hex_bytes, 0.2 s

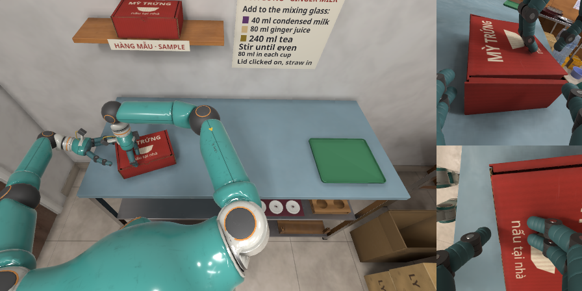R -318 732 475, 2 100 -9, -32 10 94, 42, tips 0 -30 146, 12 29 146, -12 29 147. L -430 759 525, 94 33 2, 10 -23 -97, 126, tips 0 72 146, 12 -71 147, -12 -71 147. Base. Camera 833, 2 80 60, 100 -2 0

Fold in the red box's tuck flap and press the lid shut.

7FB801848800800800ACF800800800800800800800800800800800800800800800017800800800800800800800800800800800800
